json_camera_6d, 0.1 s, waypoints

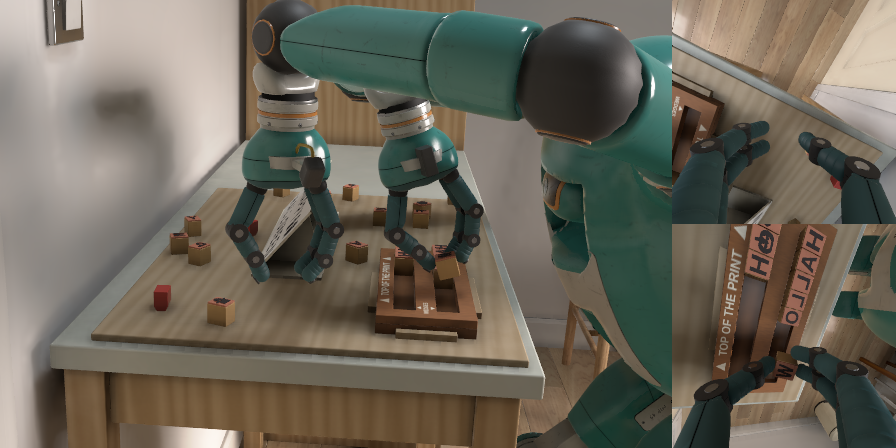R 122 34 993, 28 93 25, 93 -32 17, 18, tips 0 -18 145, 12 15 146, -12 19 146. L -54 44 899, -4 96 28, -94 6 -34, 31, tips 0 25 146, 12 -24 147, -12 -23 146. Base. Camera 382, 3 -96 -28
{"right": {"position": [0.122, 0.034, 0.993], "rotation": [-0.238, -0.185, 0.954, 0.931, -0.322, 0.170], "gripper": 0.018, "thumb": [0.000, -0.018, 0.145], "index": [0.012, 0.015, 0.146], "middle": [-0.012, 0.019, 0.146]}, "left": {"position": [-0.054, 0.044, 0.899], "rotation": [0.342, 0.276, -0.898, -0.939, 0.061, -0.338], "gripper": 0.031, "thumb": [0.000, 0.025, 0.146], "index": [0.012, -0.024, 0.147], "middle": [-0.012, -0.023, 0.146]}, "base": [0.000, 0.000, 0.000]}

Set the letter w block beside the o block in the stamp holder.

{"right": {"position": [0.123, 0.047, 0.999], "rotation": [-0.233, -0.186, 0.955, 0.932, -0.322, 0.164], "gripper": 0.015, "thumb": [0.000, -0.017, 0.144], "index": [0.012, 0.015, 0.146], "middle": [-0.012, 0.016, 0.146]}, "left": {"position": [-0.054, 0.043, 0.899], "rotation": [0.342, 0.276, -0.898, -0.939, 0.061, -0.338], "gripper": 0.031, "thumb": [0.000, 0.024, 0.146], "index": [0.012, -0.024, 0.146], "middle": [-0.012, -0.022, 0.146]}, "base": [0.000, 0.000, -0.001]}
